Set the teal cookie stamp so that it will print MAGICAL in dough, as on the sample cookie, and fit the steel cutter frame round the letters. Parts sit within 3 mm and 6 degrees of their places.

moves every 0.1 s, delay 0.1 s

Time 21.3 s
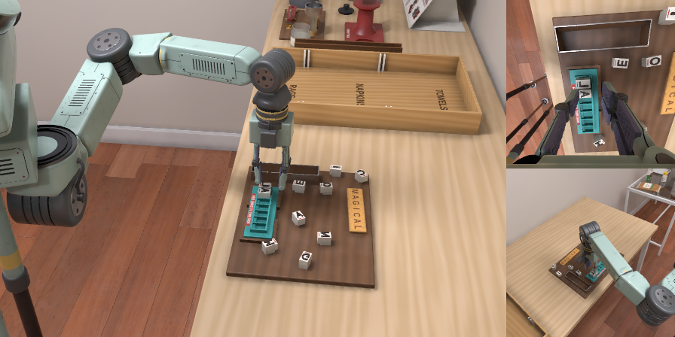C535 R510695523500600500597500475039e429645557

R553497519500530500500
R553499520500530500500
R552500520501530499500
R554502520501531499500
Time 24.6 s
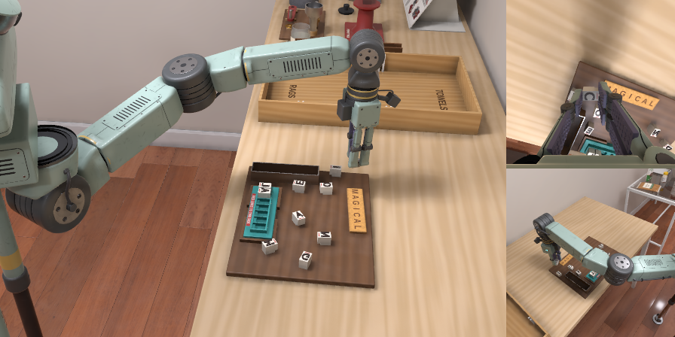C535 R549692537501600501510501401025e458649544

R454497479499550501500
R455499479499550501500e465495519
R454500479499550501500
R453501479500550501500
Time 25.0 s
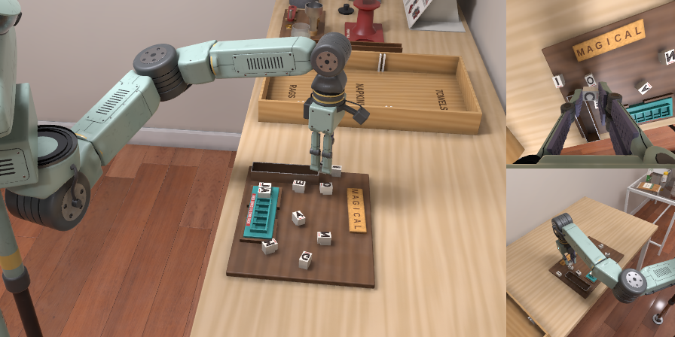C535 R530691528501600501442501419025e443648553

R455503480499550501500e468497512
R455504480500550502500e469496510
R456504480500548502500e472504510
R463508483499541501500e478511509
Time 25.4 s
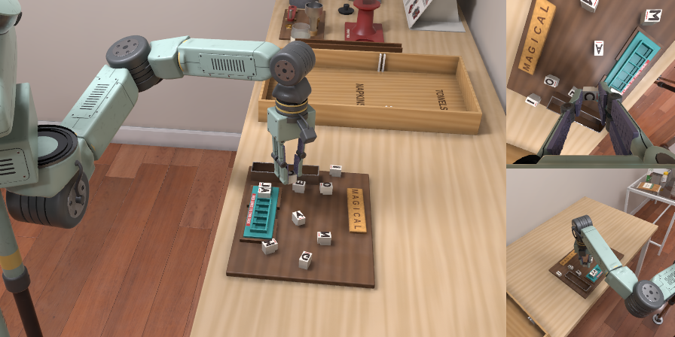C535 R514692521501600501405501467025e432647557

R474510488499530501500e483506506
R486508493499517501500e491500502
R495503497
hold
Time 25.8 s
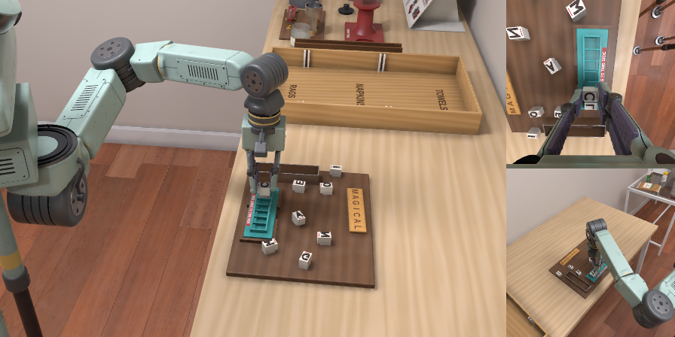C535 R502695515500600500401500513025e425649560

hold
hold
R500503500
R500505500
